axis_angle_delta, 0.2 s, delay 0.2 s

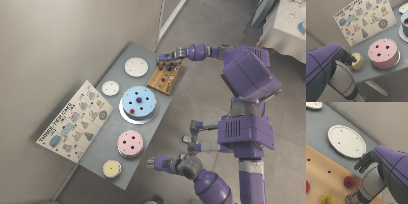R 473 -396 799, 0 0 -100, 97 -25 0, 60, tips 15 9 125, 23 84 126, 7 84 125, -10 40 66. L 371 341 982, 0 0 -100, -100 0 0, 96, tips 15 12 123, 21 -106 124, 4 -106 125, -13 -107 122. Base. Camera 464 466 1901, 1 -44 -90, -98 -20 8

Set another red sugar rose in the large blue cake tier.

right position: 0.6 0.1 -2.2; gripper: 3.9; thumb: 0.0 1.2 0.0; index: 0.0 -1.1 0.0; middle: 0.0 -1.2 0.0; ring: 0.0 0.0 0.0
left position: 0.0 0.0 0.0
